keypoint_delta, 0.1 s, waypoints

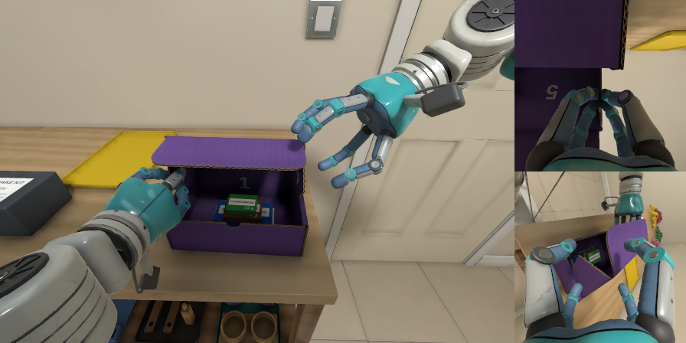R 83 147 254, -79 60 -15, -40 -31 86, 87, tips 0 -51 123, 50 0 123, 0 50 123, -50 0 123. L -132 208 264, 4 24 97, -70 70 -14, 2, tips 0 8 123, 8 0 123, 0 -7 124, -8 0 122. Base. Head 0 36. Camera 333, 0 58 81, 100 0 0

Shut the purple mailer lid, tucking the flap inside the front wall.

R492505499503508505500500511t500498500i502500500m500502500r498500500 L500500500503497501497503500t500489494i485501491m500518488r516501490 B500500500 E500500
